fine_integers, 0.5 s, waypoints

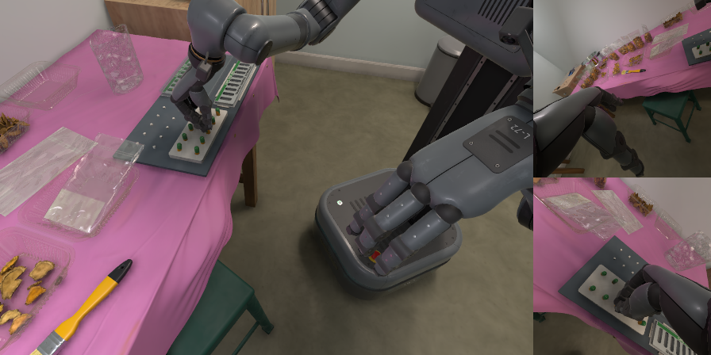R 591 -129 784, -22 17 -96, 78 -56 -28, 0, tips 17 43 123, 24 51 125, 6 48 123, -13 41 63. L 448 274 936, 0 0 -100, -100 0 0, 96, tips 17 13 122, 29 -106 123, 6 -107 125, -18 -107 121. Camera 651 367 1206, -24 -58 -78, -93 37 1
59134,-12905,78413,-25666,-13103,1821,0,1692,4298,12345,2384,5118,12476,560,4768,12306,-1324,4095,6340,44830,27384,93629,22210,-22212,5,9600,1688,1268,12194,2906,-10602,12347,560,-10694,12458,-1799,-10701,12100

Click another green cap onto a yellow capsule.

58850,-12968,75683,-25635,-13068,1929,29,1789,4903,12144,2384,4626,12377,560,4801,12363,-1327,4097,6270,44893,27385,93540,22208,-22206,-6,9600,1688,1269,12194,2906,-10602,12347,560,-10694,12458,-1799,-10701,12100
